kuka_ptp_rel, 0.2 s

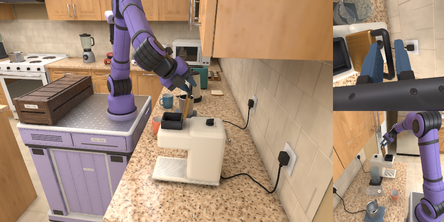R joints 52 22 -11 94 56 83 -2, 650 -500 397, 62 50 -61, 70 0 71, 19. Camera 664 -1181 619, -12 89 -43, 99 14 0

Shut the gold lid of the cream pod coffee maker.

PTP_REL {A1 -0.01, A2 0.06, A3 0.01, A4 -0.02, A5 -0.05, A6 0.04, A7 0.02}
GRIP(8.5)
